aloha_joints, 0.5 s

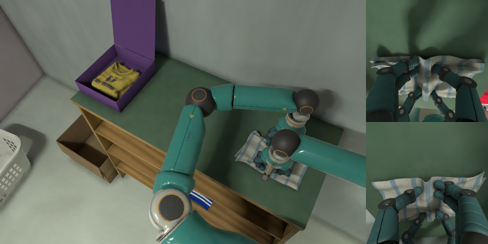R joints 136 33 -82 101 98 -83 3, 433 91 866, 14 5 -99, -9 100 4, 21, tips 0 -17 141, 12 21 144, -12 21 144. L joints 122 53 -73 90 -76 99 -20, 522 102 866, -14 3 -99, 8 -100 -4, 25, tips 0 20 142, 12 -23 145, -12 -22 145. Torso joints 323. Base. Camera -26 42 1758, 41 37 -83, 60 -79 -6
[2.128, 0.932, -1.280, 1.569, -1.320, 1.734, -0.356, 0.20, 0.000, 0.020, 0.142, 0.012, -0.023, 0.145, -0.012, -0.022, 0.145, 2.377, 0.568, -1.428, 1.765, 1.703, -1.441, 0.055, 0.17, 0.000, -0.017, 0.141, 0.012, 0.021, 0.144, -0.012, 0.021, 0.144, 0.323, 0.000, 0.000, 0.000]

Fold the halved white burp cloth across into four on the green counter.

[2.123, 0.928, -1.284, 1.568, -1.324, 1.731, -0.357, 0.16, 0.000, 0.019, 0.145, 0.012, -0.018, 0.146, -0.012, -0.018, 0.146, 2.370, 0.567, -1.431, 1.763, 1.696, -1.435, 0.053, 0.14, 0.000, -0.017, 0.144, 0.012, 0.017, 0.146, -0.012, 0.017, 0.146, 0.322, 0.000, 0.000, 0.000]
